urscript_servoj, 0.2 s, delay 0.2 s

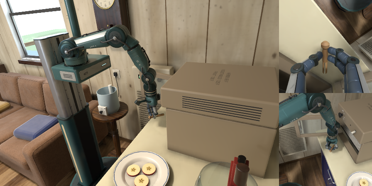R joints 42 -61 71 85 3 22 -124, 508 33 977, 2 3 -100, -77 64 1, 8, tips 0 -12 122, 10 10 123, -10 9 123. Torso joints 936. Camera 899 -704 1526, -48 76 -44, 87 49 -10
servoj([0.7261, -1.0646, 1.2413, 1.4809, 0.0605, 0.3900, -2.1594])
rq_move(237)
set_thumb([0.000, -0.012, 0.122])
set_index([0.010, 0.010, 0.123])
set_middle([-0.010, 0.009, 0.123])
set_torso([0.936])

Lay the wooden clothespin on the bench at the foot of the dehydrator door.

servoj([0.5705, -1.0818, 1.3213, 1.3292, 0.0633, 0.4638, -2.2809])
rq_move(255)
set_thumb([0.000, -0.007, 0.120])
set_index([0.010, 0.006, 0.121])
set_middle([-0.010, 0.004, 0.121])
set_torso([0.933])
